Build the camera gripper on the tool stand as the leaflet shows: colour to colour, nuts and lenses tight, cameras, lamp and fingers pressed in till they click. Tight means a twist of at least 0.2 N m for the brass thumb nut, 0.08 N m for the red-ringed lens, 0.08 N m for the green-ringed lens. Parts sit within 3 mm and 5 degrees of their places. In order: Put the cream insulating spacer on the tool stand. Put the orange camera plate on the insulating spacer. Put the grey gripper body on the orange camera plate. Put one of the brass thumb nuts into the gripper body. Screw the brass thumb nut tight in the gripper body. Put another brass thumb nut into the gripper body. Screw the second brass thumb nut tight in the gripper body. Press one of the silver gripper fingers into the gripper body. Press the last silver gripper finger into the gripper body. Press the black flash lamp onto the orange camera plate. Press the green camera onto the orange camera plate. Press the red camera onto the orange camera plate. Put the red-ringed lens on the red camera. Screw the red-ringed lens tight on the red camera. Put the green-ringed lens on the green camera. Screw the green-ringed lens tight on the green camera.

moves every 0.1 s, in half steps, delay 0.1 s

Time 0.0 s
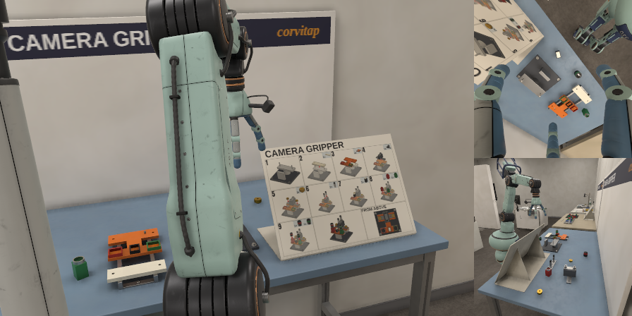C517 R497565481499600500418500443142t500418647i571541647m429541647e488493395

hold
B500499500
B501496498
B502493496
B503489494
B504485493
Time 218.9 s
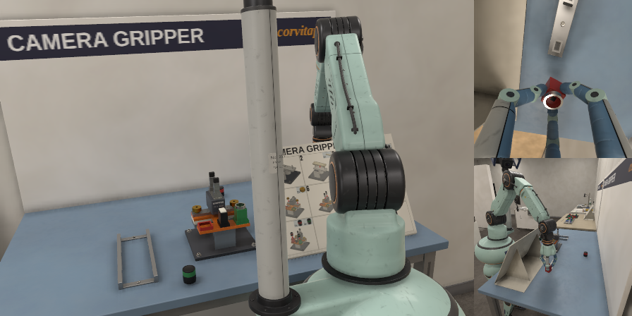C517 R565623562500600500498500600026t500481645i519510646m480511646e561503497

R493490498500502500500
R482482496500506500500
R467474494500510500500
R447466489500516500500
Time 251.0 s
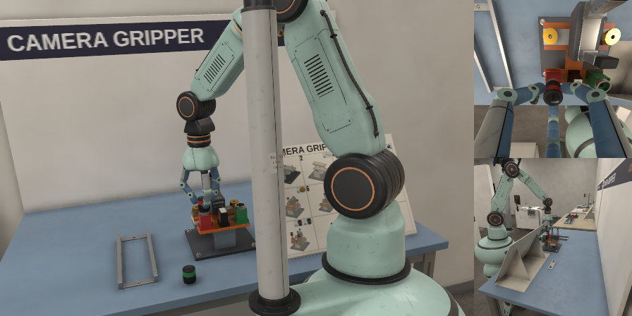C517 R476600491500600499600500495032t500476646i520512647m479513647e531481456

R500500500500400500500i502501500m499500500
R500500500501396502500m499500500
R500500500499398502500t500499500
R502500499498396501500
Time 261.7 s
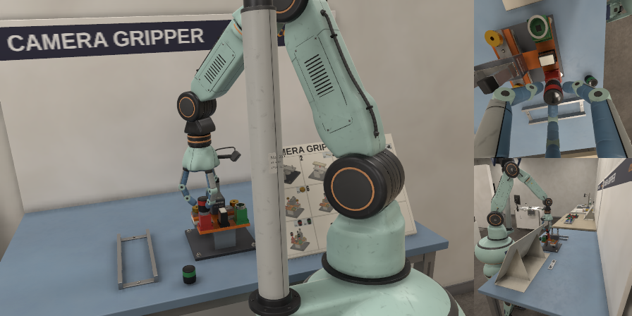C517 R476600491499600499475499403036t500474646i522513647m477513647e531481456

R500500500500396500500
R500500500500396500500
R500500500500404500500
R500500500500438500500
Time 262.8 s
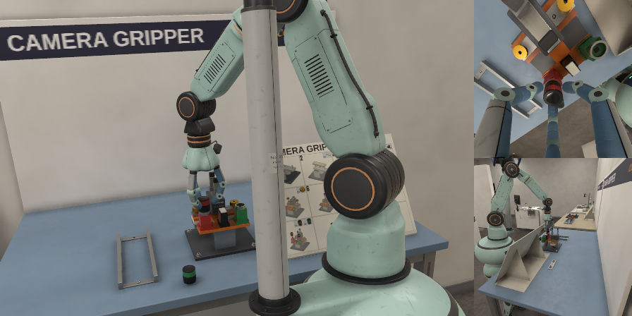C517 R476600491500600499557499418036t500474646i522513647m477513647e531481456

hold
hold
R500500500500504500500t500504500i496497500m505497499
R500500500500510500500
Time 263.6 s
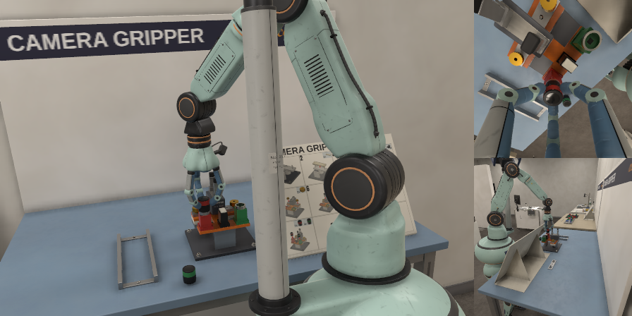C517 R476600491500600499526499404028t500478647i519511647m480512647e531481456

R500500500500602500500t500508496i487493493m514491493
R500500500500602500500t500514493i479489488m521487488
R500500500500604500500t500515493i479488488
R500500500499606498500i479489488
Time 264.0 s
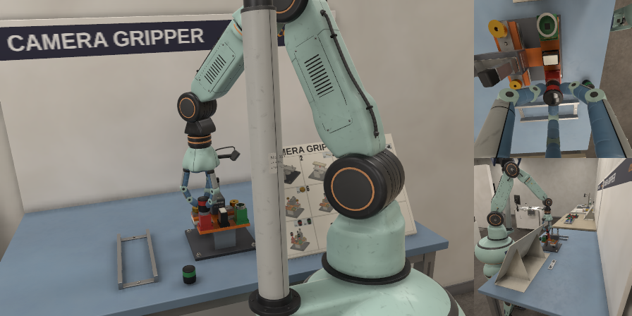C517 R476601491499600499451499413025t500480646i518510646m483511646e531481456

R500500500499604498500
R500500500500604500500
R500498500502604499500
R500498500499602498500
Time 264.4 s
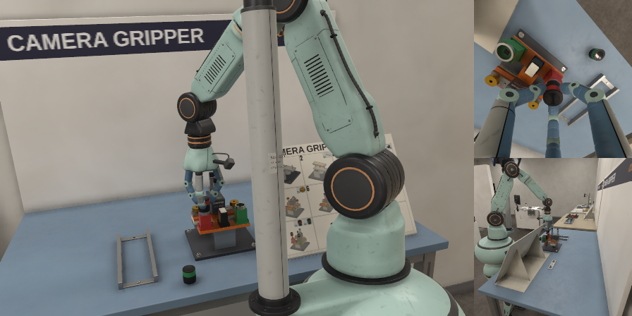C517 R476601491500600500404500474025t500480646i518510646m483511646e531481456

R500500500500604500500
R500500500500604500500
R500498500500602500500
R500498500500604500500
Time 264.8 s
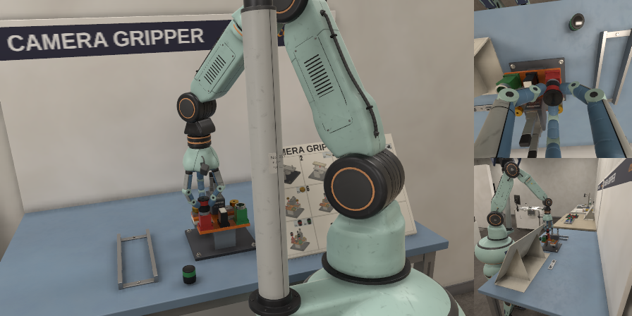C517 R476601491500600499413500550025t500479646i518510646m483511646e531481456

R500498500500604500500
R500498500500606500500
R500498500499602498500
R500498500499602498500
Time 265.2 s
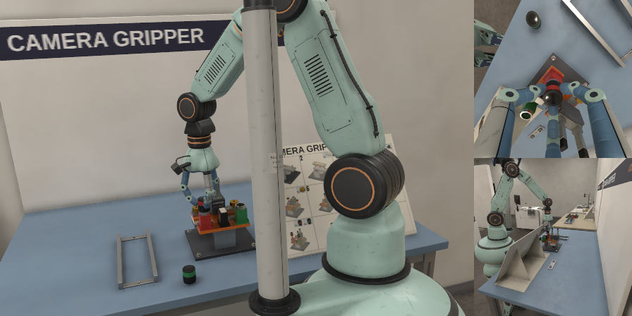C517 R476601491500600499473501596025t500479646i518510646m483511646e530481456

R500498500502604499500
R500498500502604499500
R500498500500604500500
R500498500500604500500
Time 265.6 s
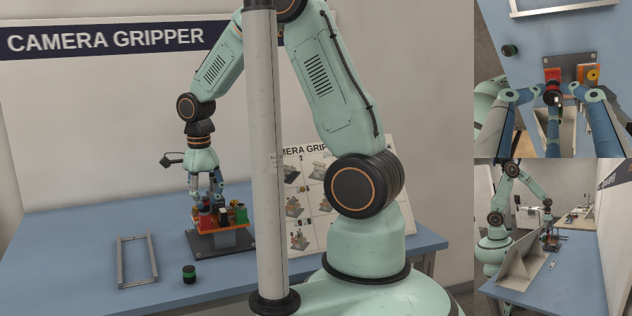C517 R476601491500600499550501586025t500479646i518510646m483511646e530481456

R500498500502602499500
R500498500502602499500t500515493i480490489m519487489
R500498500500604500500
R500498500500604500500
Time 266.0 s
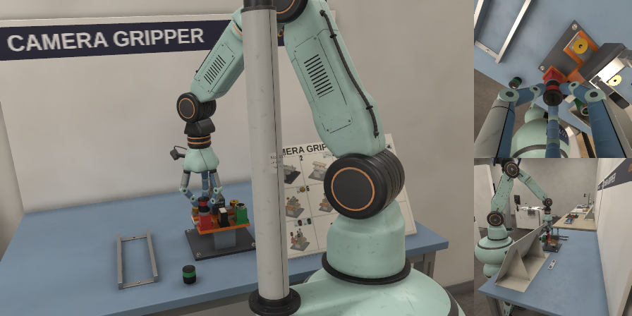C517 R476601491500600499597500526025t500480646i518510646m482511646e531481456

R500498500499604498500
R500498500499598498500
R500498500500562500500
hold
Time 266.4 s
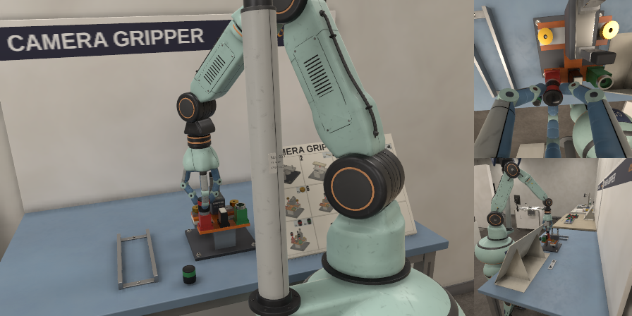C517 R476601491500600499593500462025t500480646i518510646m482511646e531481456

Rt500512494i483491491m516489491
R500498500500500500500t500510495i486493493m513491493
Rt500508497i489495495m510493495
R500498500500496500500t500503499i496498499m504497499
R500500500500490500500t500499500i501500500m499500500
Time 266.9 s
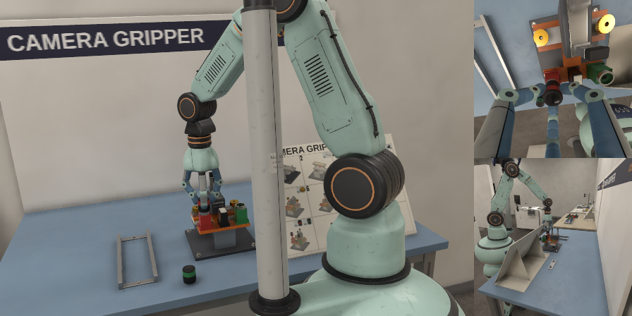C517 R476601491500600499593500462026t500479646i518510646m482511647e531481456

R500500500500476500500t500497500i503501500m498502500
R500500500500458500500t500497500i503501500m498502500
R500500500500430500500
R500500500500408500500i502501500m498501500
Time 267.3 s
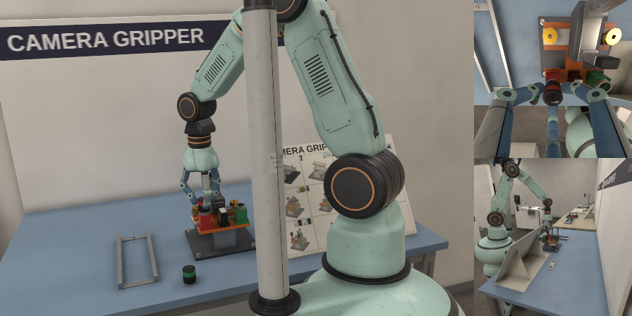C517 R476600491500600499600500494032t500476646i521511647m479512647e531481456

R500500500500398500500t500499500i501501500
R500500500500396500500i501501500
R500500500500398500500t500499500
R500500500498398501500
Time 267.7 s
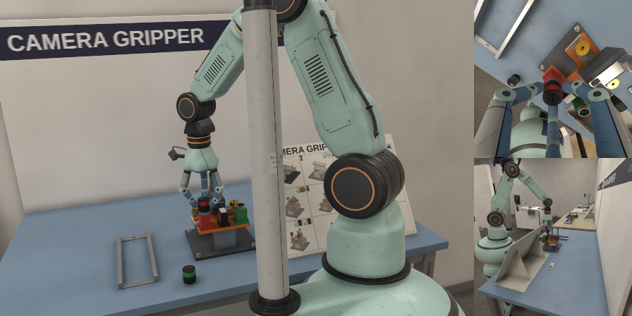C517 R476601491501600500576500565035t500475646i522512647m478513647e530481456

R500500500498396501500
R500500500501396502500
R500500500501398502500
R500500500500396500500
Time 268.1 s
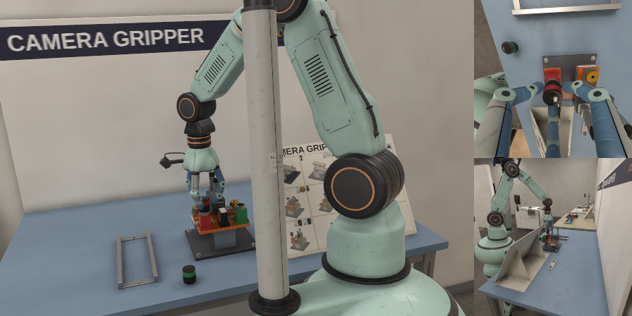C517 R476600491500600500507500600035t500474646i522513647m478513647e531481456

R500500500498396501500
R500500500498398501500
R500500500500396500500
R500500500500396500500
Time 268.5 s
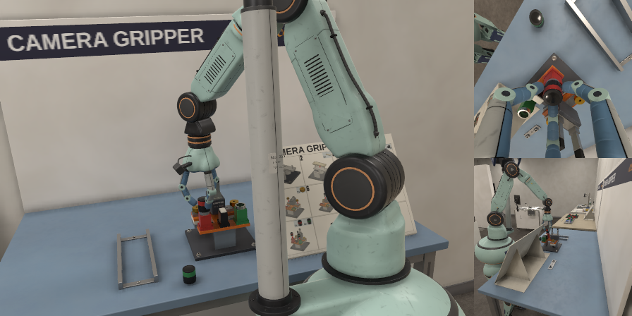C517 R476600491500600499435500576035t500474646i522513647m478513647e531481456

R500500500500396500500
R500500500500398500500
R500500500500396500500
R500500500500398500500
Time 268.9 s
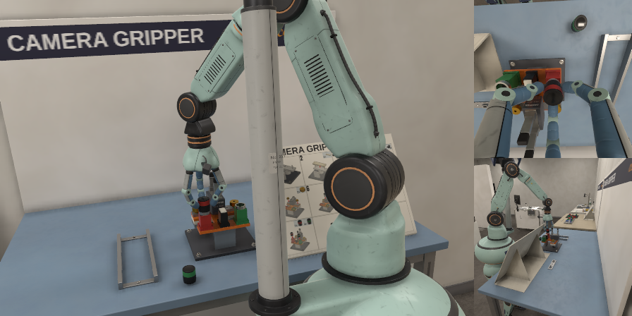C517 R476600491500600500400500508035t500474646i522513647m478513647e531481456

R500500500500396500500
R500500500498398501500
R500500500498396501500
R500500500500396500500
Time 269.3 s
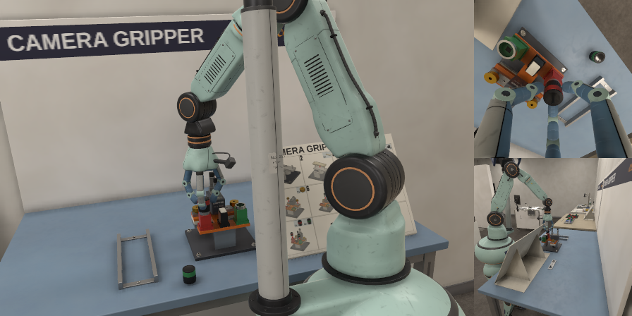C517 R476601491500600499425499434035t500474646i522513647m478513647e531481456

R500500500501398502500
R500500500501396502500
R500500500500396500500
R500500500500398500500
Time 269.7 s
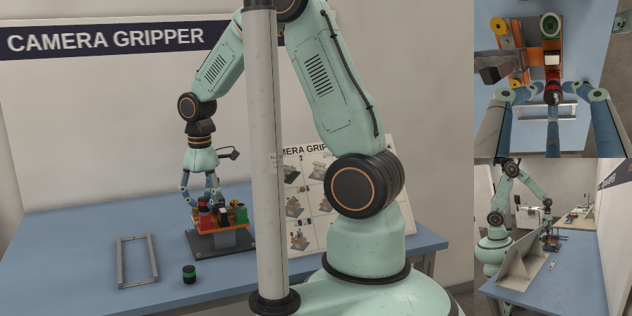C517 R476600491500600499492499400035t500474646i522513647m478513647e531481456

R500500500500396500500
R500500500500402500500
R500500500500440500500
hold
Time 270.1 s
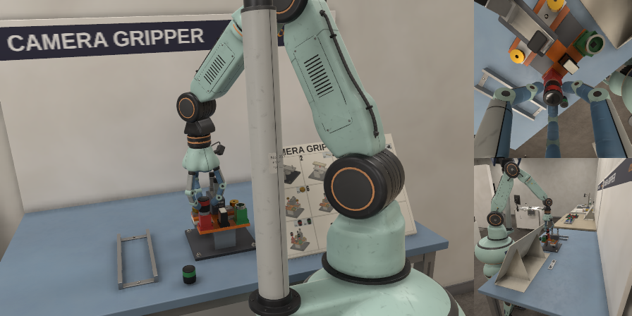C517 R476601491500600499555499416035t500474646i522513647m478513647e530481456

hold
hold
R500500500500504500500t500505500i495498500m505497500
R500500500500510500500
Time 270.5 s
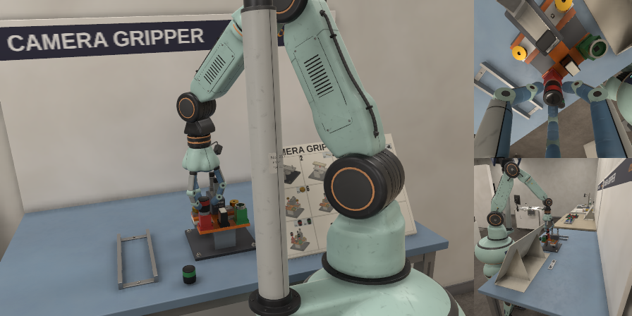C517 R476601491500600499554499416034t500475646i522512647m478513647e530481456

R500500500500524500500i495497500
R500500500500544500500t500499500i495497500m501499500
R500502500500572500500t500505498i492496496m508495496
R500502500500596500500t500512495i485492492m515491492
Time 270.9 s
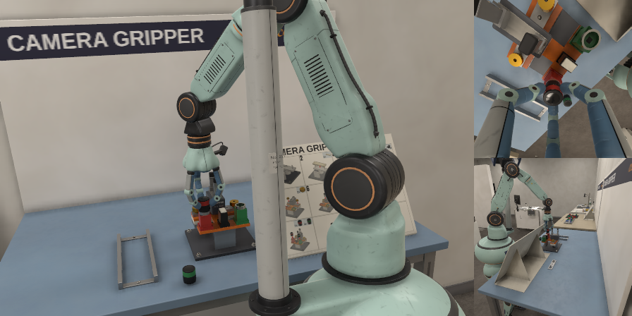C517 R476601491500600499523499403028t500478646i518510647m481511647e531481456

R500500500500606500500t500517493i480490488m520487488
R500500500500610500500i480489488m520487488
R500500500499608498500t500515493
R500498500499608498500
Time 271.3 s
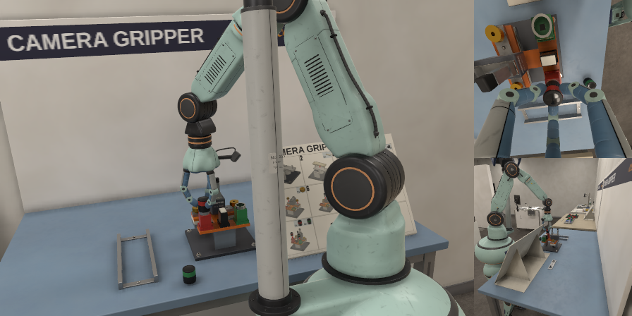C517 R476601491500600499446499416025t500480646i518510646m482511646e531481456

R498498501502610499500i480490489
R500500500502610499500
R500498500500612500500
R501498502500610500500
